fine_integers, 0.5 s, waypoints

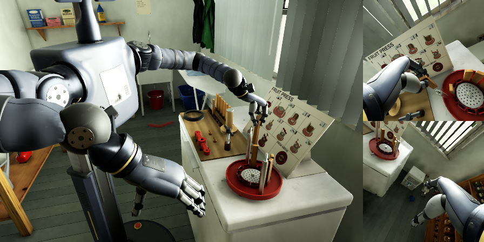R 430 -311 325, 0 0 -100, 87 50 0, 96, tips 15 -12 123, 21 106 124, 4 106 125, -13 107 122, -28 104 102. L 569 289 220, 10 -14 -99, -81 -58 0, 5, tips 15 -37 124, 24 -57 125, 6 -57 125, -10 -43 56, -22 -42 51. Base. Camera 579 -576 667, -33 82 -46, 93 35 -5
43031,-31073,32543,-15757,-27142,52,9600,1494,-1205,12306,2111,10565,12424,394,10633,12532,-1255,10669,12163,-2816,10436,10223,56946,28936,22045,27205,-13940,2306,496,1519,-3690,12419,2385,-5676,12546,593,-5698,12545,-987,-4273,5595,-2190,-4168,5071,0,0,0

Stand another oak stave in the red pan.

43023,-31089,32618,-15753,-27141,44,9600,1492,-1201,12307,2113,10562,12425,393,10631,12533,-1256,10666,12164,-2816,10434,10224,62231,20518,18349,27349,-13777,2497,0,1634,-5177,11861,2271,-4890,12269,551,-4930,12213,-997,-4291,5581,-2116,-4090,5139,-3,3,4
